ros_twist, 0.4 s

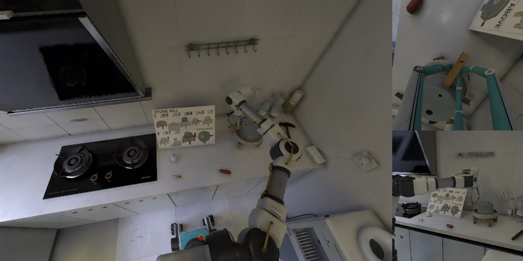R 675 -387 158, -8 -2 -100, 99 -9 -8, 13, tips 0 -19 199, 5 8 196, -5 8 196. Base. Camera 107 -22 1025, 56 -10 -82, -18 -98 0

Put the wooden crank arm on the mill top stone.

twist: {linear: {x: -0.001, y: -0.020, z: 0.001}, angular: {x: 0.00, y: 0.00, z: 0.00}}
gripper: {position: 0.000}
thumb: {thumb_x: 0.000, thumb_y: 0.000, thumb_z: 0.000}
index: {index_x: 0.000, index_y: 0.000, index_z: 0.000}
middle: {middle_x: 0.000, middle_y: 0.000, middle_z: 0.000}
cmd_vel: {linear: {x: 0.000, y: 0.000}, angular: {z: 0.000}}
